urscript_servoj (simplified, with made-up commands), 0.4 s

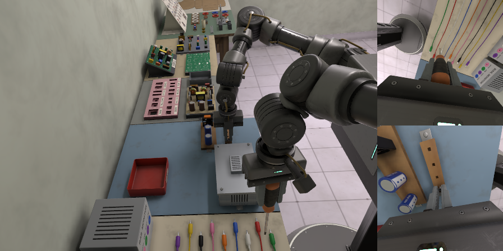R joints 111 35 -124 115 -63 7 76, 477 -265 27, 0 0 -100, -100 0 0, 8. L joints 147 30 -121 121 -66 42 97, 420 224 271, 0 0 -100, 98 18 0, 29. Torso joints 627. Camera 528 615 782, 9 -79 -61, -99 -4 -10
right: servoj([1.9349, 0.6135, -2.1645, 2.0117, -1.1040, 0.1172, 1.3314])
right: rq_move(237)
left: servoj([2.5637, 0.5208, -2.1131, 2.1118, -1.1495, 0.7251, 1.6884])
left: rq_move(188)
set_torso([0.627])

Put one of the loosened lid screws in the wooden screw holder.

right: servoj([1.9250, 0.6135, -2.1656, 2.0083, -1.0991, 0.1069, 1.3296])
right: rq_move(209)
left: rq_move(254)
